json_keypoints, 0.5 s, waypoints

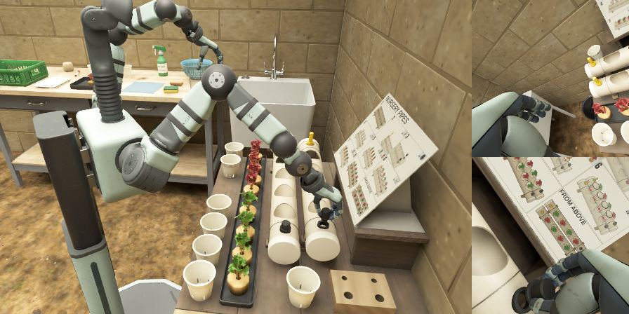R 501 -468 186, 2 0 -100, 85 -53 2, 19, tips 13 23 104, 18 56 106, 4 54 105, -10 50 102. L 467 150 482, 0 0 -100, -100 0 0, 81, tips 13 10 103, 18 -89 104, 3 -90 105, -11 -90 102. Base. Camera -118 -952 796, 47 73 -50, 84 -54 0
{"right": {"points": [498.7, -467.6, 305.8, 484.0, -457.4, 185.5, 517.5, -478.2, 186.2], "thumb": [12.8, 23.1, 104.3], "index": [17.9, 55.9, 105.7], "middle": [3.7, 54.3, 105.0], "ring": [-10.2, 49.7, 101.8]}, "left": {"points": [467.6, 149.4, 602.2, 417.0, 149.5, 482.3, 517.6, 149.5, 482.1], "thumb": [12.6, 10.3, 103.3], "index": [17.7, -89.0, 104.3], "middle": [3.4, -89.5, 105.3], "ring": [-10.5, -90.1, 102.1]}, "base": [0.0, 0.0, 0.000]}

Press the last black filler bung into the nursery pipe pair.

{"right": {"points": [496.5, -472.5, 292.0, 487.2, -463.1, 172.1, 508.1, -476.1, 172.0], "thumb": [12.8, 29.0, 102.3], "index": [16.9, 49.4, 103.7], "middle": [3.6, 52.8, 104.5], "ring": [-10.3, 50.1, 101.8]}, "left": {"points": [467.2, 149.1, 602.3, 416.8, 149.2, 482.4, 517.4, 149.2, 482.3]}, "base": [-0.2, -0.2, 0.000]}
